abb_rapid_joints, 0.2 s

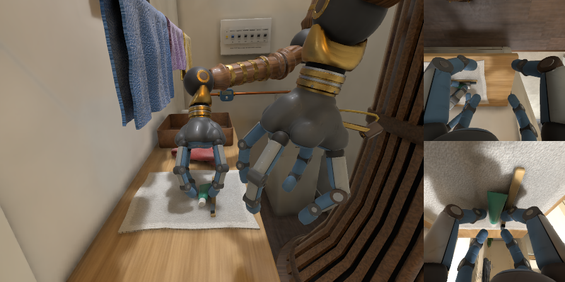R joints -31 16 1 68 27 -72 -114, 574 183 897, -2 50 -87, -73 58 35, 49, tips 0 -35 179, 30 1 177, 0 33 179, -34 0 179. L joints 70 75 -145 122 23 -56 40, 438 316 978, 26 0 -96, -69 70 -19, 99, tips 0 60 179, 60 0 179, 0 -59 179, -59 0 179. Torso joints 668. Base. Camera 534 632 1202, 3 -93 -36, -100 -2 -3
T_ROB_R: MoveAbsJ [-30.5,16.2,1.4,67.9,27.5,-71.8,-114.1], vmax, fine, tool0;
T_ROB_R: g_MoveTo 49.1;
T_ROB_R: Set_thumb [0.0,-35.2,178.8];
T_ROB_R: Set_index [29.9,1.0,176.7];
T_ROB_R: Set_middle [0.0,33.5,178.5];
T_ROB_R: Set_ring [-33.6,0.0,178.7];
T_ROB_L: MoveAbsJ [70.0,74.8,-144.7,122.5,22.6,-55.9,40.4], vmax, fine, tool0;
T_ROB_L: g_MoveTo 99.3;
T_ROB_L: Set_thumb [0.0,59.9,178.7];
T_ROB_L: Set_index [59.6,-0.3,178.6];
T_ROB_L: Set_middle [0.1,-59.1,179.0];
T_ROB_L: Set_ring [-59.2,-0.1,178.9];
Set_torso [667.8];
Set_base [0.0,0.0,0.0];

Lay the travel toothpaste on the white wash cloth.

T_ROB_R: MoveAbsJ [-30.5,16.1,1.4,68.3,27.5,-72.0,-114.0], vmax, fine, tool0;
T_ROB_R: g_MoveTo 55.9;
T_ROB_R: Set_thumb [0.0,-37.2,178.8];
T_ROB_R: Set_index [42.9,-1.0,179.7];
T_ROB_R: Set_middle [0.0,37.5,178.5];
T_ROB_R: Set_ring [-36.6,0.0,178.7];
T_ROB_L: Set_thumb [0.0,59.6,179.2];
T_ROB_L: Set_index [60.0,-0.4,178.7];
T_ROB_L: Set_middle [0.1,-59.5,179.0];
T_ROB_L: Set_ring [-59.6,-0.1,178.9];
Set_base [-0.1,-0.3,0.0];
